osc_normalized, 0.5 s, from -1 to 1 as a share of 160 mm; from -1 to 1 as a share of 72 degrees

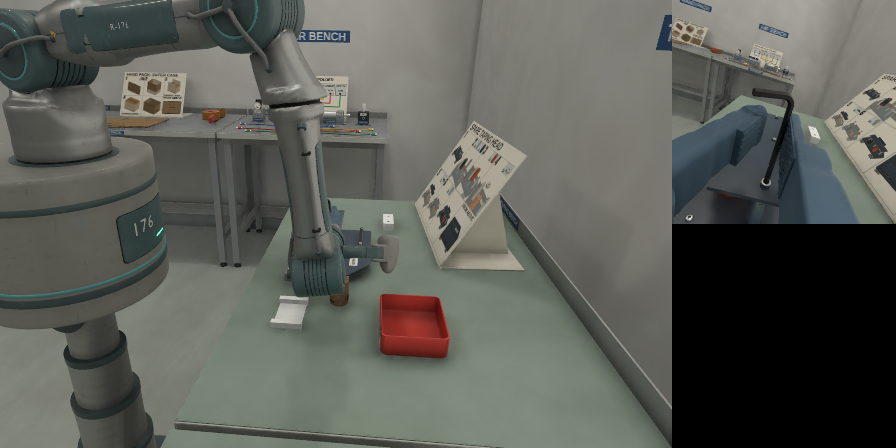R 498 127 994, -6 100 0, 100 6 1, 18. Base. Camera 615 -716 1324, -12 92 -38, 99 13 1

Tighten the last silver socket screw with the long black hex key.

[0.023, -0.179, 0.012, -0.120, -0.189, 0.014, 0.60, 0.000, 0.000, 0.000]
